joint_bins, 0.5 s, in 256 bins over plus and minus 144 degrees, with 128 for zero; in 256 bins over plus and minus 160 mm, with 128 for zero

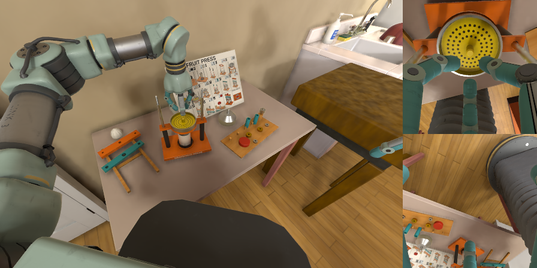R joints 125 73 -92 121 -121 144 46, 333 -371 340, 0 0 -100, -64 77 0, 142, tips 0 -82 147, 71 41 147, -71 41 147. L joints 100 33 -92 87 -120 113 -18, 555 183 226, 3 -1 -100, 82 -58 3, 27, tips 0 21 147, 19 -11 146, -19 -10 146. Torso joints 325. Base. Camera 103 15 599, 67 14 -73, 20 -98 0

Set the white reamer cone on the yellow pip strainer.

128 128 128 128 128 128 128 255 128 128 128 128 128 128 128 128 128 128 127 126 120 129 126 115 115 128 145 128 142 119 128 113 119 128 128 128 128 128
